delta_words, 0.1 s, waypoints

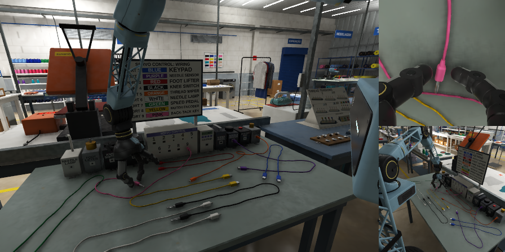R -227 424 646, 14 99 -6, 39 0 92, 24, tips 0 -25 176, 30 125 157, 0 23 178, -30 124 157. Camera 451, 0 30 95, 100 1 0

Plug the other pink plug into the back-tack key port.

R down 3 tipaway 0 open 1t500499500i500500500m500500500r500500500
